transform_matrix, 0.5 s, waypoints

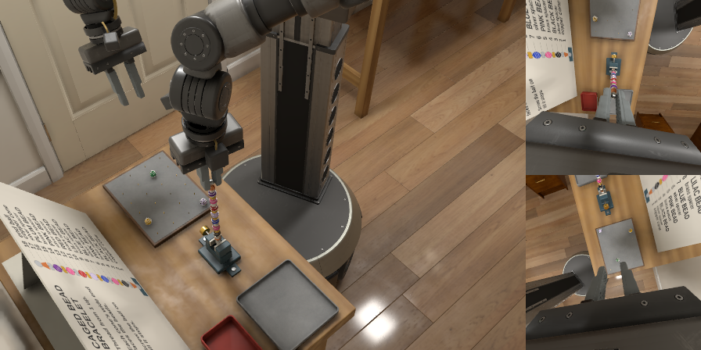R 424 -160 244, 19 36 -91, 88 -47 0, 25. L 555 86 252, 0 -1 -100, -82 57 0, 11. Base. Camera 1090 430 1045, -57 -26 -78, -41 91 0
right matrix: 0.429 0.883 0.190 0.424 0.807 -0.469 0.360 -0.160 0.407 -0.001 -0.913 0.244; gripper: 0.025
left matrix: -0.569 -0.823 -0.002 0.555 -0.822 0.569 -0.007 0.086 0.007 -0.002 -1.000 0.252; gripper: 0.011
base: 0.000 0.000 0.000

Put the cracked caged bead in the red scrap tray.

right matrix: 0.429 0.883 0.190 0.424 0.806 -0.470 0.359 -0.160 0.406 -0.001 -0.914 0.244
left matrix: -0.804 -0.595 -0.005 0.556 -0.595 0.804 -0.007 0.085 0.008 -0.003 -1.000 0.252; gripper: 0.000
